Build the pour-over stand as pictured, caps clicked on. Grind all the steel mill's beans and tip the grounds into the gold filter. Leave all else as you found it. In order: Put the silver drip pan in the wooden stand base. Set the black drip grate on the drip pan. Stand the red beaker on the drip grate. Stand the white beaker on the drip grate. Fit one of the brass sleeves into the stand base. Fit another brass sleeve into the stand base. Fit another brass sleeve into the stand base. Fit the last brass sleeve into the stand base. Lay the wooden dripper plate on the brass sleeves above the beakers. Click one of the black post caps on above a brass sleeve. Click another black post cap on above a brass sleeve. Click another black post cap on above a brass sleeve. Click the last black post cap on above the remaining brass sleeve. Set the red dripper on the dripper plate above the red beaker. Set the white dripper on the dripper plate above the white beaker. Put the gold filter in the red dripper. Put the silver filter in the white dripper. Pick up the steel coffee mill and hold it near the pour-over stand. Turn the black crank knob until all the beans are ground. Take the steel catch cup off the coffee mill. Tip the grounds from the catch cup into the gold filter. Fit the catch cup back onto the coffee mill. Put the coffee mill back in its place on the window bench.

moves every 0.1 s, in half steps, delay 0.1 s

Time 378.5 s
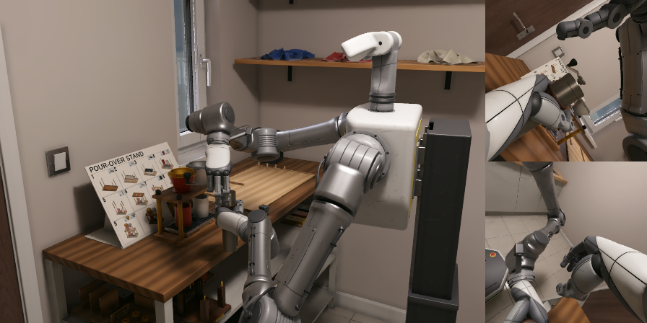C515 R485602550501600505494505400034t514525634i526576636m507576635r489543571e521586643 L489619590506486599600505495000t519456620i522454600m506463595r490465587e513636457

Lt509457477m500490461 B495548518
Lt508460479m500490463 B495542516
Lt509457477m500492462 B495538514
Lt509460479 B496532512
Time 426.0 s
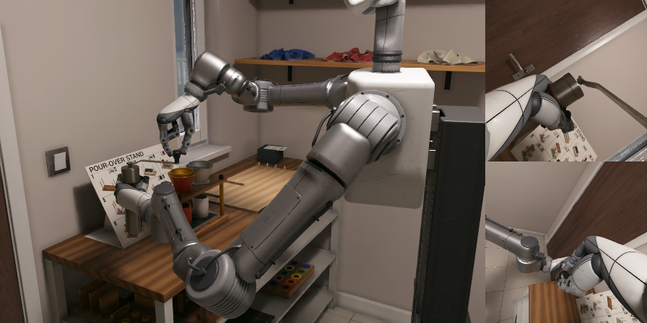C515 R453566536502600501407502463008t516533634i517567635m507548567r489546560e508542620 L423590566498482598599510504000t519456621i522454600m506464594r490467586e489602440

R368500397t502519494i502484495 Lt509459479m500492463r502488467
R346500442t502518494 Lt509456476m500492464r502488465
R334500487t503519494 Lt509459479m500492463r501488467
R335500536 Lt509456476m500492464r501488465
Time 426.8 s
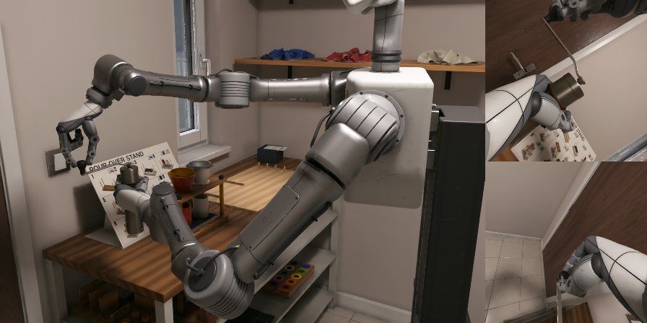C515 R394567533504600500407504463008t516534634i516567635m507548567r489546560e495530583 L424590566498482598600508503000t519456621i522454600m506464594r490467586e489602440

R492496681 Lt509459479m499492463r501488467
R540498674 Lt509456476m500492464r502488466
R583498663e560532675 Lt509459479m500492463r501488467
R622496635 Lt509456476m500492464r502488466
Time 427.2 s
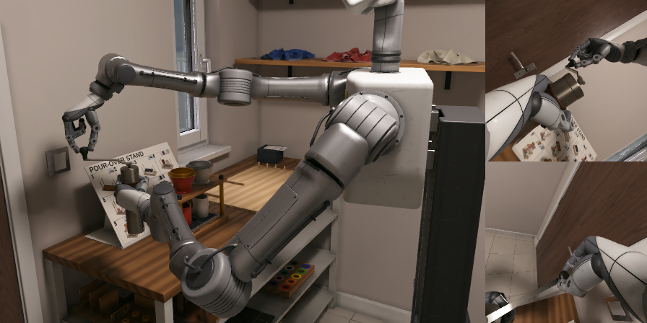C515 R394566568502600500407502463008t516534634i516568635m507548567r489546560e502534610 L424591566498483599600508503000t519456621i522454600m506464594r490467585e488600439

R653494600 Lt509459479m500492463r501488467
R669496552 Lt509456476m500492464r502488466
R676496507 Lt509459479m500492463r501488468
R670498457t502517495i503482494e575510572 Lt509456476m500492464r502488466
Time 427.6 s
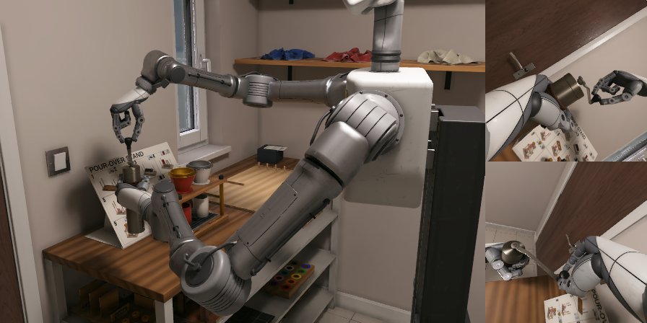C515 R420565585500600500407500463008t516534634i516568636m507548567r489546560e519539635 L424590567498484599600509503000t519456621i522454600m506464594r490467585e488600439

R655500416t502517495 Lt509459479m500492463r502488467
R625502378t502517495 Lt509456476m500492464r502488466
R590500349t502517495 Lt509459479m500492463r502488467
R544500329t502517495 Lt509456476m500492464r502488466
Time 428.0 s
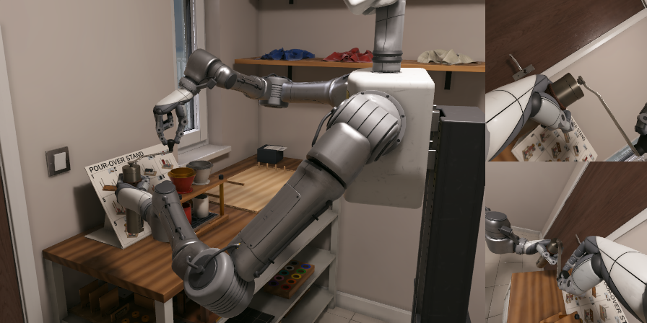C515 R451565570500600500407500464008t516534634i516568636m507548567r489546560e529541645 L424590566498483599599511504000t519456621i522454600m506464594r490467586e489602440

R501500321t502517494 Lt509459479m500492463r502488467
R454500334t502518494i503484494 Lt509456476m500492464r502488466
R415502351t502519494 Lt509459479m500492463r501488467
R380502383t502519494 Lt509456476m500492464r502488466
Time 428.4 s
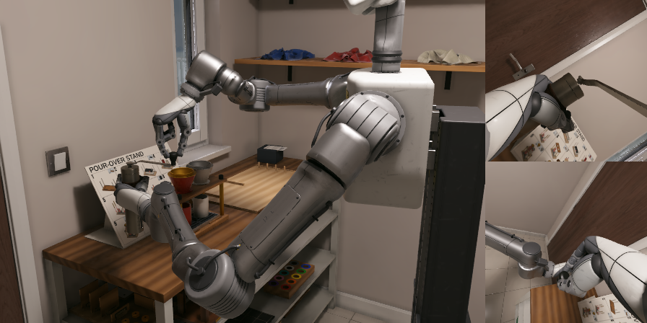C515 R453565536502600500407502463008t516533634i517566635m507548567r489546560e510541623 L424590566498482598599510504000t519456621i522454600m506464594r490467585e489602440

R353502421 Lt509459479m500492463r501488467
R340500472 Lt509456476m499492464r502488466
R334500517t503520494i502485495e472470408 Lt509459479m499492463r501488467
R343500564 Lt509456476m500492464r502488466
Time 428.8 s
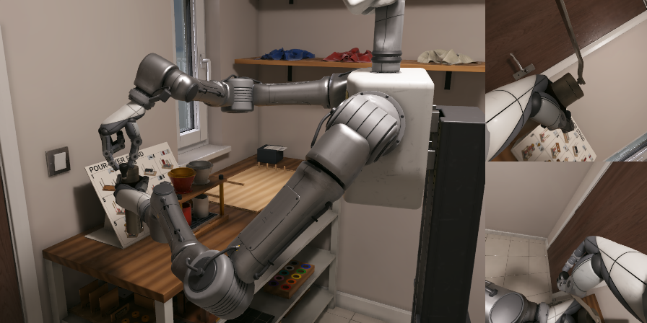C515 R423566517504600501407504463008t516533634i517566635m507548567r489546560e497536596 L424590566498482598600509503000t519456621i522454600m506464594r490467586e489602440

R360500605t503519494 Lt509459479m500492463r501488467
R394500640 Lt509456476m500492464r502488466
R430498664 Lt509459479m500492463r501488467
R479496677 Lt509456476m500492464r502488466
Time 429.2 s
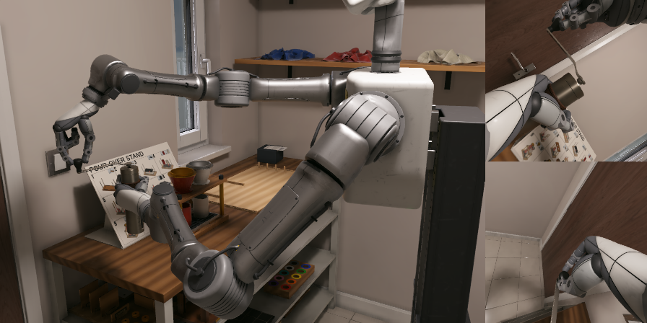C515 R394567534504600500407504463008t516533634i517567635m507548567r489546560e495530582 L424590566498482598600508503000t519456621i522454600m506464594r490467585e489602440

R522496685e524512626 Lt509459479m500492463r501488468
R565498670e548526665 Lt509456476m499492464r502488466
R602498646e573532675 Lt509459479m499492463r501487468
R635496611 Lt509456476m500492464r502488466
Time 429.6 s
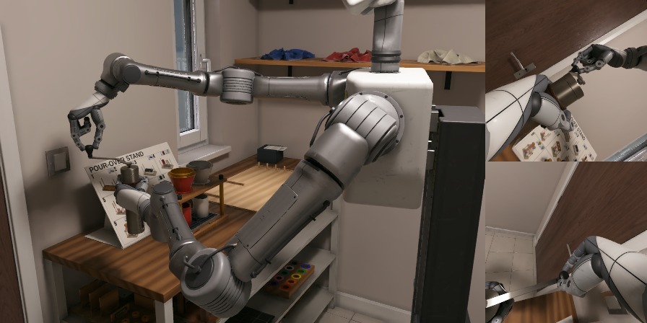C515 R397566573502600500407502463008t516534634i517567635m507548567r489546560e505534616 L424591567498483599600508503000t519456621i522454600m506464594r490468585e488600439

R661494575 Lt509459479m500492463r501487468
R676496529 Lt509456476m500492464r502488466
R678498483 Lm500492463r501487468
R663500437 Lt508459481m500492464r502488466
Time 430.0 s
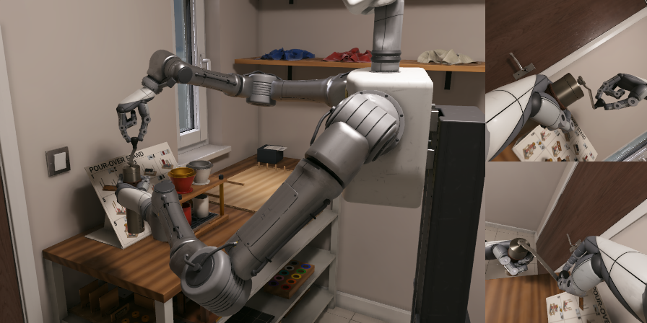C515 R425565585500600500407500463007t516535634i517568635m507548567r489546560e522539639 L424590567498484599599510503000t519457621i522454600m506464594r490468585e488600439

R642500395 Lt509459480m500492463r501487468
R608500361 Lt509457477m500492464r502488466
R569502338e432496437 Lt509458479m500492463r502488468
R522502327 Lt510455475i498498457m500492464r502488466
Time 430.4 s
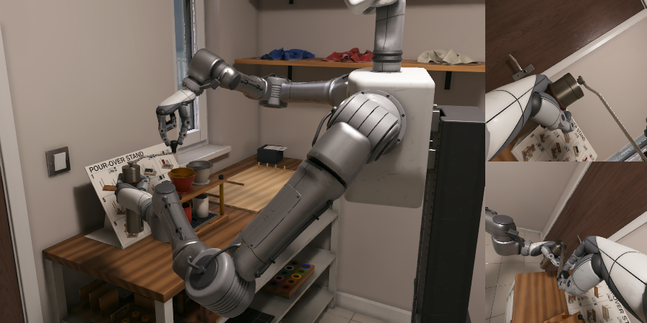C515 R455565562500600500407500464007t516534634i517568635m507548567r489546560e523541640 L424590566498483598599511504000t519457621i522454600m506464594r490468585e489602440

R478502326 Lm500492463r501487468
R434500342 Lt509459479m499492464r502488466
R398502366 Lt510456475m499492463r501487468
R366502405 Lt509457477m500492464r502488466
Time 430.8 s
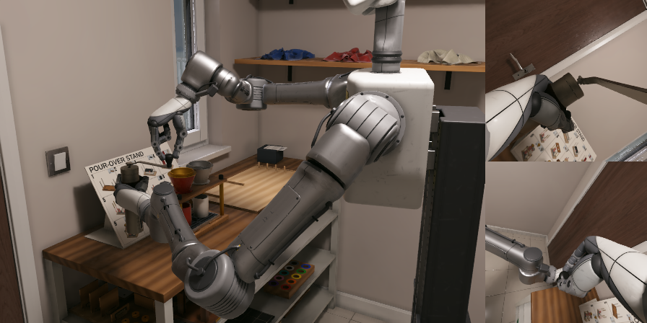C515 R450565531503600500407503463008t516533634i517567635m507548567r489546560e507539619 L423590566498482598599509503000t519457621i522454600m506464594r490468585e489602440

R345502446 Lt509459479m500492463r501487468
R334502495 Lm500492464r502488466
R337500540 Lt509456476i499498457m500492463r501487468
R353500586e487472435 Lt510455475m500492464r502488466
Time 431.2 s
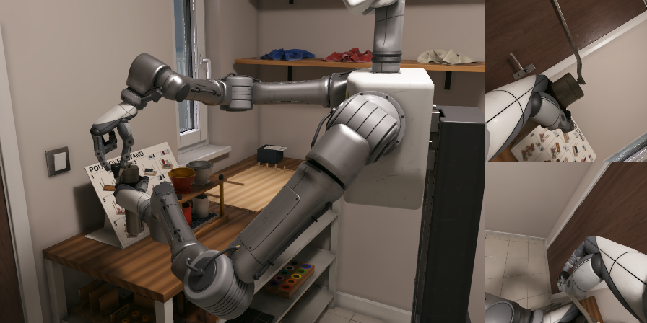C515 R419566517504600501407504463008t516533634i517567635m507548567r489546560e497535593 L424590566498482598600509503000t519457620i522454600m506464594r490468585e489602440

R376500624 Lt509459479m499492463r501487468
R414498655 Lt509457477m499492464r502488466
R455498673 Lt509459479m499492463r501487468
R501498681 Lt509457477m500492464r502488466
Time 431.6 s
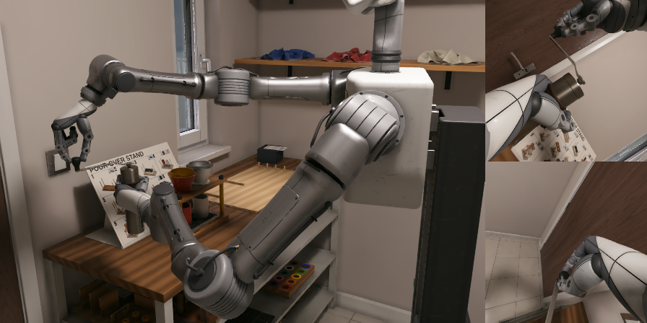C515 R391566543503600500407503463008t516533634i517567635m507548567r489546560e495529586 L424590566498482598600508503000t519457621i522454600m506464594r490468585e489601440

R544498674e537518647 Lt510455475m500492463r501487468
R588496658e562528676 Lt509459479m500491464r502488466
R627496630e588536680 Lm500492463r501487468
R639496586e592534648 Lt509457478m500491464r502487466
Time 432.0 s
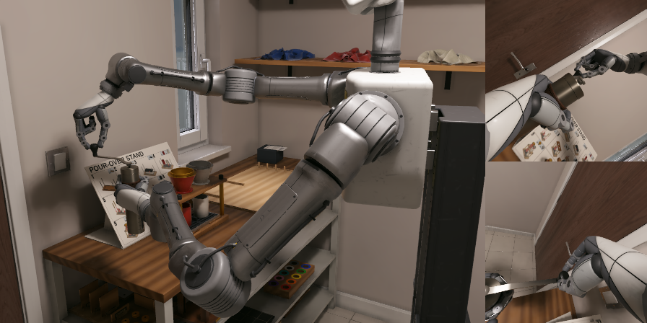C515 R401566576501600500407501463008t516534634i517567635m507548567r489546560e508534621 L424590567498484599600508503000t519457621i522454600m506465593r490468585e488600439

R627496541e575524603 Lt509457477m500492463r501487468
R587498511e549514557 Lt509458478m500491464r502487466
R543502499e519502522 Lt510456476m500492463r502487468
Re504500503 Lt509457478m500491464r502487466
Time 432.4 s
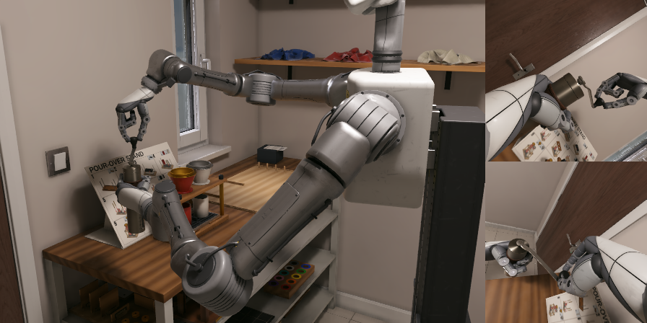C515 R421565585500600500407500463007t516535634i517568635m507548567r489546560e519538636 L425590567498484599599510503000t519457621i522454600m506465593r490468585e488601439

Lt509459479m500492463r501487468
Lt509456477m500491464r502487466
Lt509458478m500492463r501487468
Lt510454474m500491464r502487466
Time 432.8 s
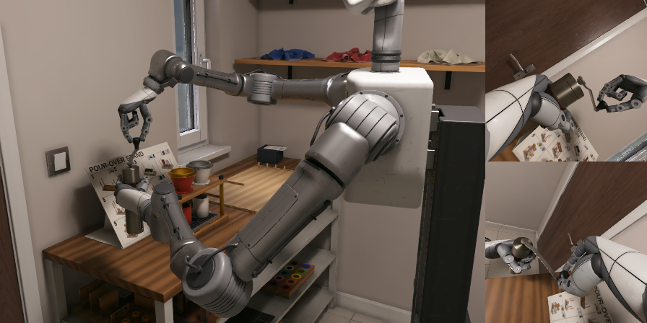C515 R422565584501600500407501463007t516535634i517568635m507548567r489546560e520537637 L424590566498484599599510504000t519457621i522454600m506465593r490468585e488601439

Lt510456476m499492463r502487468
Lt509457478m499491464r502487466
Lt509457477m500492463r501487468
Lt509457478m500491464r502487466
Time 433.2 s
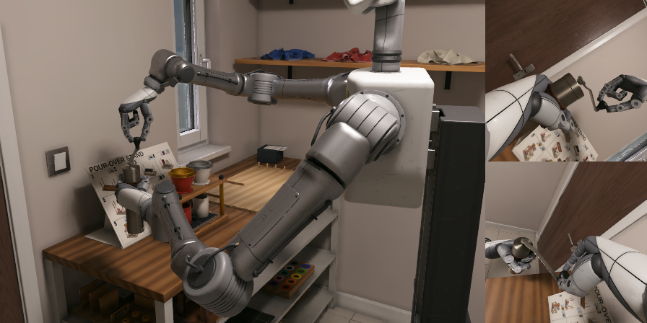C515 R422565584501600500407501463007t516535634i517568635m507548567r489546560e520537637 L424590566498484599599510504000t519457621i522454600m506465593r490468585e488601439

Lt509457477m500492463r502487468
Lt509458478m500491464r502487466
Lt510456476m500492463r501487468
Lt510455475m500491464r502487466
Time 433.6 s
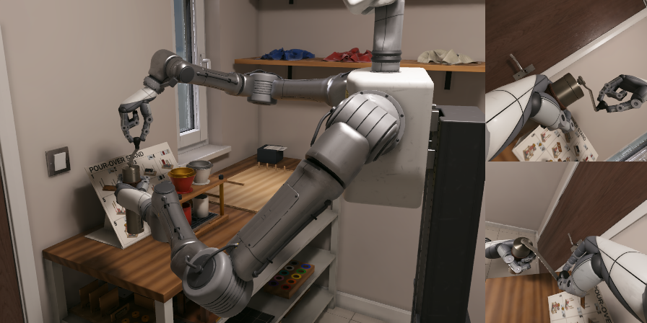C515 R422565584501600500407501463007t516535634i517568635m507548567r489546560e520537637 L424590566498484599599510504000t519457621i522454600m506465593r490468585e488601439

Lt509456476m500492463r502487468
Li498498457m500491464r502487466
Lm500492463r501487468
Lt508460480m500491464r502487466
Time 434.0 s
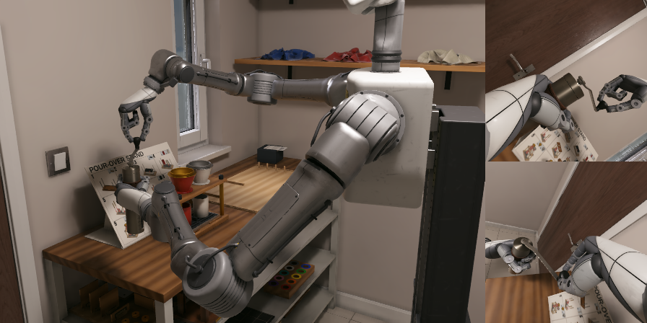C515 R422565584501600500407501463007t516535634i517568635m507548567r489546560e520537637 L424590566498484599599510504000t519456620i522454600m506465593r490468585e488601439

Lt509457477m500492463r502487468
Lt509458478m500491464r502487466
Lt510455475m500492463r501487468
Lt509456476i499498457m500491464r502487466
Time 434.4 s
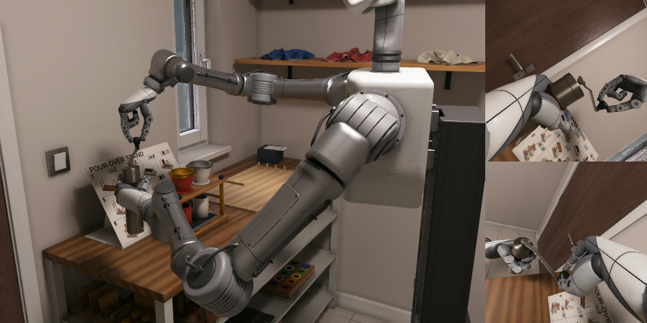C515 R422565584501600500407501463007t516535634i517568635m507548567r489546560e520537637 L424590566498484599599510504000t519457620i522454600m506465593r490468585e488601439

Lt509457478m500492463r502487468
Lt509459480m500491464r502487466
Lt509457477m500492463r501487468
Lt509457478m500491464r502487466
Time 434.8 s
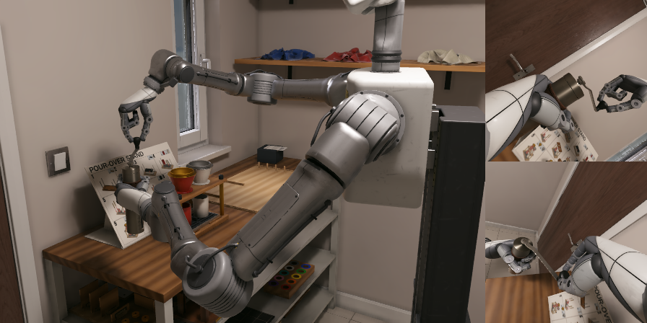C515 R422565584501600500407501463007t516535634i517568635m507548567r489546560e520537637 L424590566498484599599510504000t518457621i522454600m506465593r490468585e488601439

Lt510454474m500492463r502487468
Lt509459478m499491464r502487466
Lt510455475m499492463r501487468
Lt509456477m500491464r502487466
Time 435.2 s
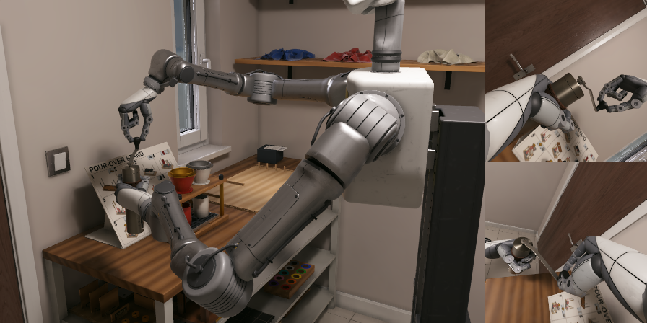C515 R422565584501600500407501463007t516535634i517568635m507548567r489546560e520537637 L424590566498484599599510504000t519456620i522454600m506465593r490468585e488601439

Lt509458478m500492463r502487468
Lt509459479m500491464r502487466
Lt509456476m500492463r501487468
Lt509458478m500491464r502487466
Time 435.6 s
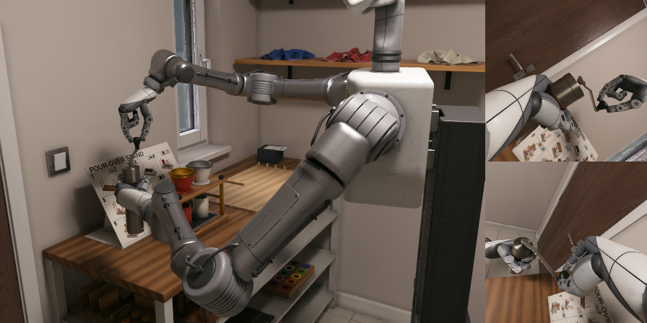C515 R422565584501600500407501463007t516535634i517568635m507548567r489546560e520537637 L424590566498484599599510504000t519457621i522454600m506465593r490468585e488601439

Lt510455475m500492463r502487468
Lt509456477m500491464r502487466
Lt509457478m500492463r501487468
R512502500 Lt509459479m500491464r502487466
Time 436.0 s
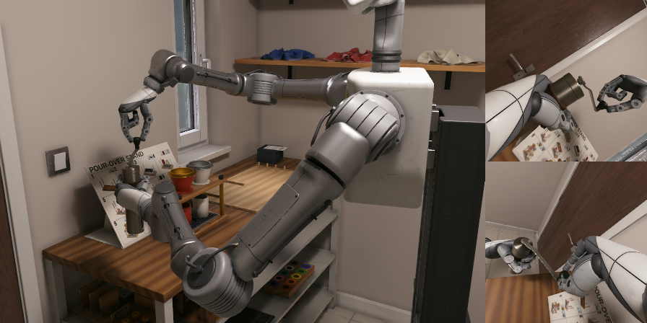C515 R422565584501600500407501463007t516535634i517568635m507548567r489546560e520537637 L424590566498484599599510504000t519456620i522454600m506465593r490468585e488601439

R545502500 Lt510455476m500492463r502487468
R582502494 Lt510455475m500491464r502487466
R624500467 Lt509456476m500492463r501487468
R646498432 Lt510456475m500491464r502487466
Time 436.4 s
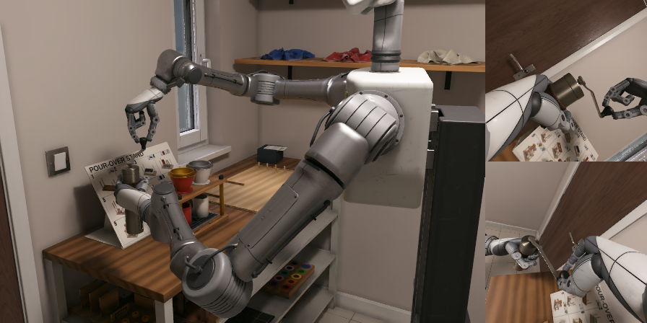C515 R430565584501600500407501463007t516535634i517568635m507548567r489546560e524538641 L424590566498484599599510504000t519457621i522454600m506465593r490468585e488601439

R631498389 Lt509456477m500492463r502487468
R598500357 Lt509457478m500491464r502487466
R552502332 Lt509459479m500492463r501487468
R509504321 Lt510456476m500491464r502487466
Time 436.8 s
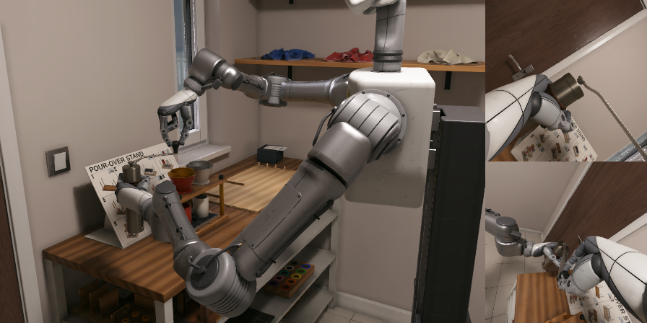C515 R456565560501600500407501464007t516534634i517568635m507548567r489546560e522541639 L424590566498483598599511504000t519457621i522455600m506465593r490468585e489602440

R462502327e397490372 Lt509458478m500492463r502487468
R424502344 Lt510455475m499491464r502487466
R387500381 Lt509456477m499492463r501487468
R359502414 Lt509457478m499491464r502487466
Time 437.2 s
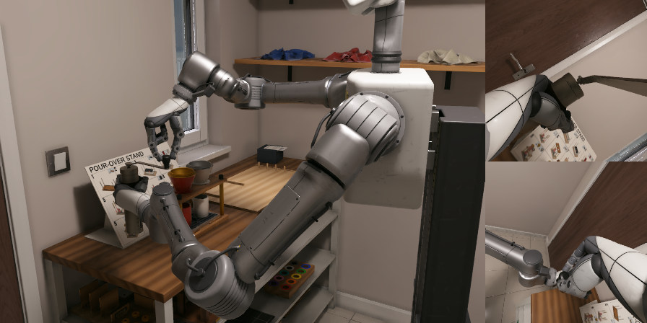C515 R445566526503600501407503463008t516533634i517566635m507548567r489546560e502537610 L423590566499482598600509503000t519456620i522455600m506465593r490468585e489602440

R340502462 Lt509459479m500492463r501487468
R332502507 Lt510455476m500491464r502487466
R340502557 Lt509458478m500492463r501487468
R357502597 Lt510455475m500491464r502487466
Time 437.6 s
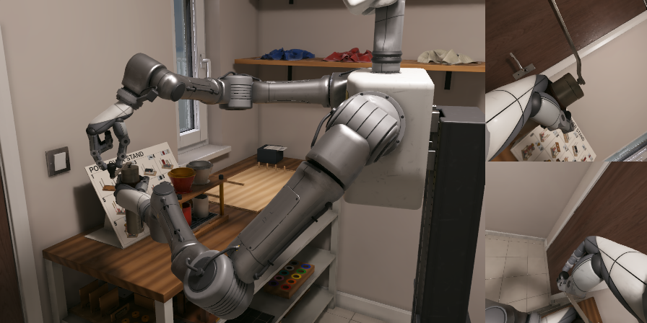C515 R412566519504600501407504463008t516533634i517566635m507548567r489546560e496533588 L424590566498482598600509503000t519457621i522455600m506465593r490468585e489602440

R389500635 Lt509456476m500492463r501487468
R425500659 Lt509457478m500491464r501487466
R471498676e509492550 Lt509459479m500492463r501487468
R513498681e521504609 Lt509456476m500491464r502487466e494494501
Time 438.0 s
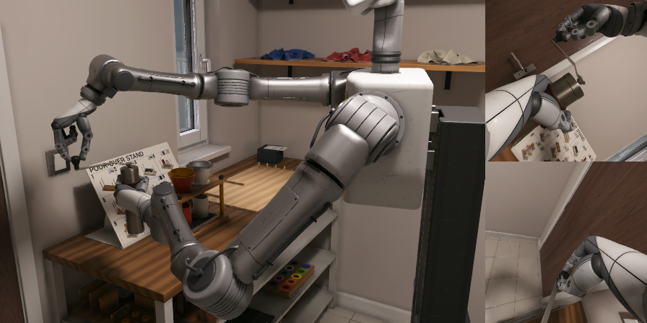C515 R390566546503600500407503463008t516534634i517567635m507548567r489546560e495529588 L424590566498482598600508504000t519457621i522454600m506465593r490468585e488601440

R559498671e545522660 Lt509458478m499492463r501487468
R598498656 Lt510455475m499491464r502487466
R637496622 Lt509456477m500492463r501487468
R660496581 Lt509457478m500491464r502487467
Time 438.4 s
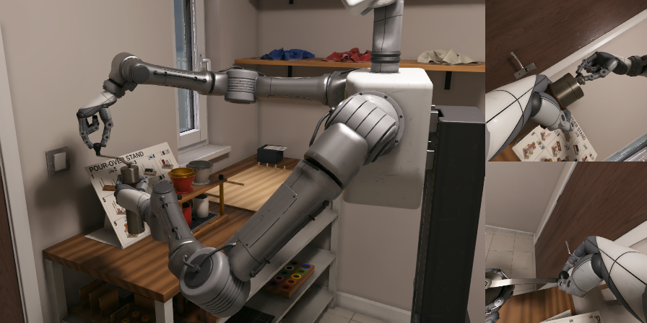C515 R403566578501600500407501463008t516534634i517567635m507548567r489546560e510535624 L424591567498484599600508503000t519457620i522455600m506465593r490468584e487600439

R675496533 Lt509459479r501487468
R679498489e596512598 Lt510455476r502487467
R663500439e565508558 Lt509458478r501487468
R645500402e525504521 Lt510455475r502487467
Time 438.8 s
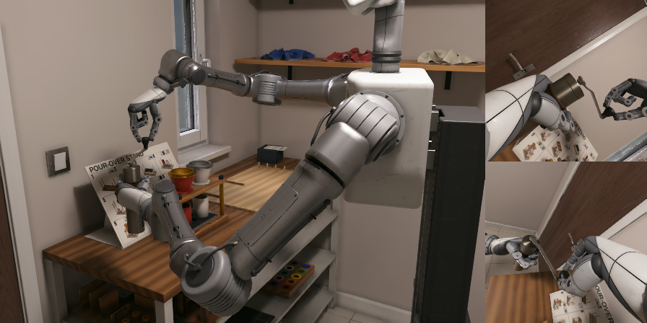C515 R433565584500600500407500463007t516535634i517568635m507548567r489546560e526538643 L424590567498484599599510503000t518457621i522455600m506465593r490468584e488600439

R609500365 Lt509456476r502487468
R573502340 Lt509457478r502487466
R525502326 Lt509459479r502487468
R482502326 Lt509456476r502487466
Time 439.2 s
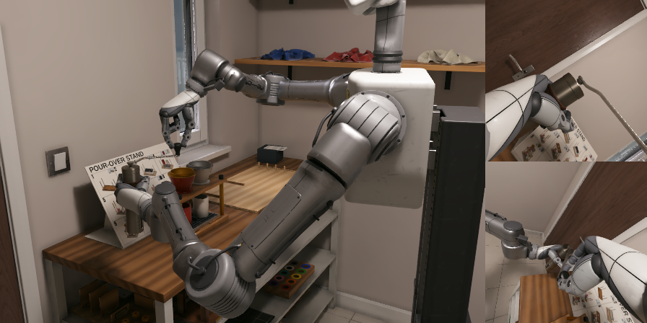C515 R456565559501600500407501464007t516534634i517567635m507548567r489546560e524539641 L424590566498483598599511504000t519457620i522455600m506465593r490468585e489602440

R437500341 Lt509458478r502487468
R400502363 Lt510455475r502487466
R367502401 Lt509456477r502487468
R346502442 Lt509457478r502487466
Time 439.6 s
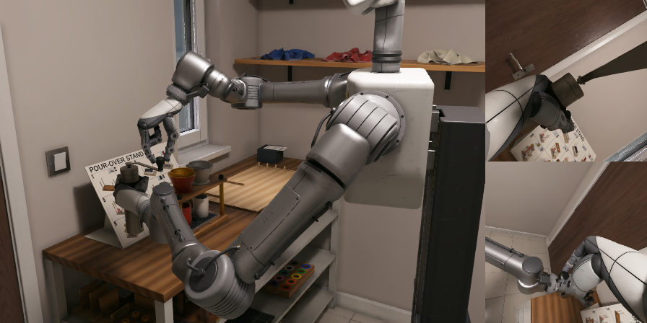C515 R445566525503600501407503463008t516533634i517566635m507548567r489546560e504537613 L423590566499482598600509503000t519457620i522455600m506465593r490468585e489602440

R335504491 Lt509459479r502487468
R335502536e477476413 Lt510455476r502487466
R352502581t505519494i502486495 Lt509458478r502487468
R374500614 Lt510455475r502487467
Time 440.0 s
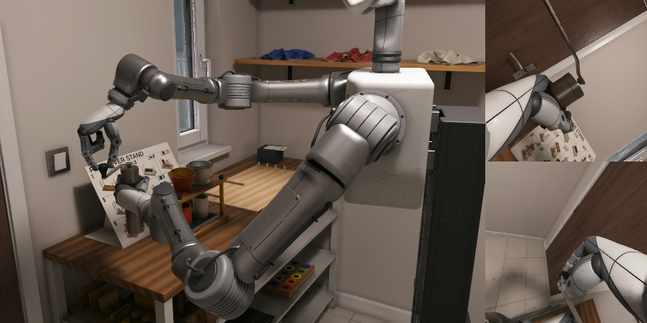C515 R407566521504600500407504463008t516533634i517566635m507548567r489546560e495531586 L424590566498481598600509503000t519457621i522455600m506465593r490468584e489602440

R411500645e498478477 Lt509456476r501487468e492494501
R446498667e503482517 Lt509457478r502487466
R492498681e514502584 Lt509459479r501487468
R533498681e533518636 Lt509456476r502487467
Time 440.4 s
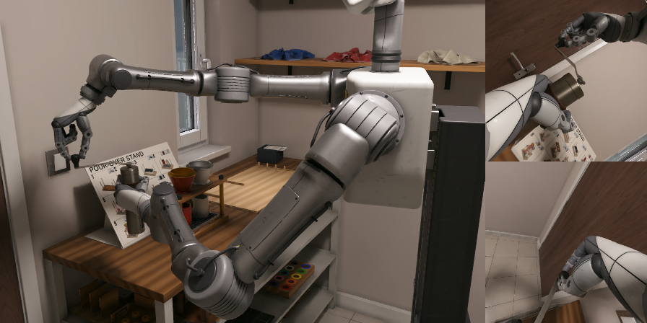C515 R390566550503600500407503463007t516534634i517567635m507548567r489546560e496528591 L423590566498482598600508504000t519457621i522455600m506465593r491469584e488601440

R577498662e556526668 Lt509458478m500491463r501486468
R612494636 Lt510455475m500491464r502487467
R645496597 Lt509456477r501486468
R666494560 Lt509457478r502487467
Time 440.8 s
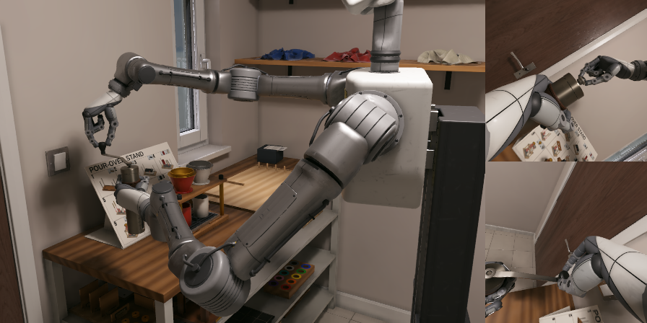C515 R406566581501600500407501463007t516535634i517568635m507548567r489546560e512533628 L424590567498484599600508503000t519457620i522455600m506465593r491469584e487600439

R676496513t504516495i502483494 Lt509459479r501486468
R674498470e587506582 Lt510455476i498498457r502487467
R656500422 Lt509458478r502487468
R632500385 Lt510455475r502487467
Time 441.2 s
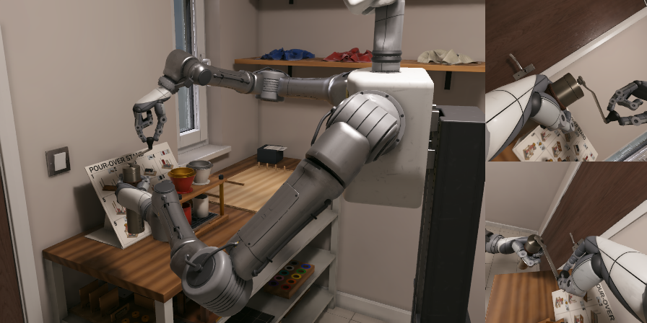C515 R437565582500600500407500463006t516536633i516569635m507548567r489546560e528535645 L424590566498484599599510504000t518457621i522455600m506465593r490469584e488601439

R593502352 Lt509456477r502487468
R556502333 Lt509457478r502487467
R507502324 Lr502487468
R464500327 Lt509458479i499498457r502487467
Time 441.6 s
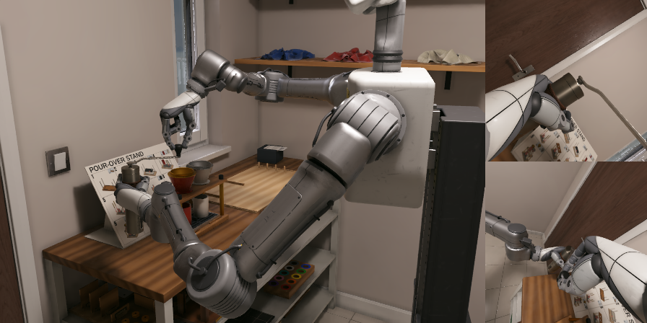C515 R457565551501600500407501463007t516535634i517568635m507548567r489546560e517536634 L424590566498482598599511504000t518457621i522455600m506465593r490469584e490603440

R419500348e405490359 Lt509456477r501487468
R386502374e423486360 Lt509457478m499491464r502487467e488488500
R356502416 Lt510454475r502486468
R339504459 Lt510455476r502487467
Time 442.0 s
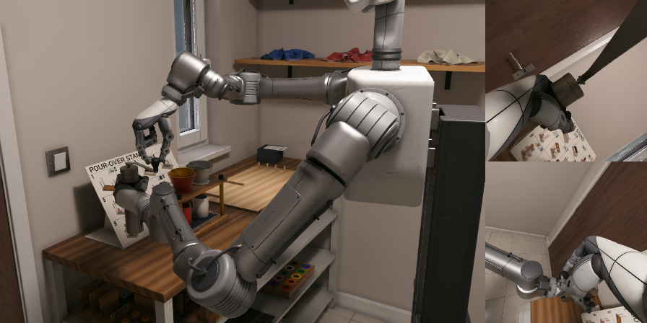C515 R442565523503600501407503463008t516533634i517566634m507548567r489546560e503533611 L423590566499482598600509503000t518457621i522455600m506465593r490469584e490602441

R334500509 Lt509457477r501486468
R338502553e480480415 Lt509458479r502487467e492492499
R361502597e488474439 Lt509456477r502486468
R386498628 Lt509457478r502487467e490492498
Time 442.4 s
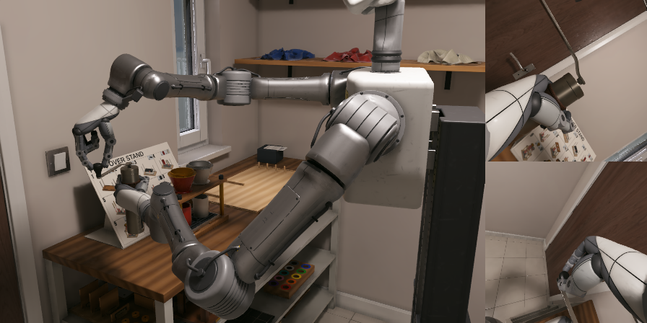C515 R404567523504600500407504463008t516534634i517567634m507548567r489546560e495528586 L424590566498481598600509503000t518458621i522455600m506465593r491469584e490602441

R426498653 Lt510454475r501486468
R463500672 Lt510455476m500491464r502487467
R509498678 Lt509457477r501486468
R553498672 Lt509458479r502487467
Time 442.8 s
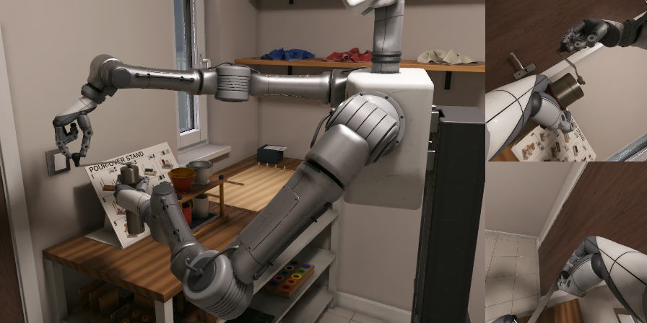C515 R390566554503600500407503463007t516534634i517567634m507548567r489546560e497528595 L423590566498482598600508503000t518457621i522455600m506465593r491469584e488601440

R595496651 Lt509456477r501486468
R629496620 Lt509457478r502486467
R635496577e589522640 Lt510454475r501486468
R620496535e574512596 Lt510455476r502486467e506508509
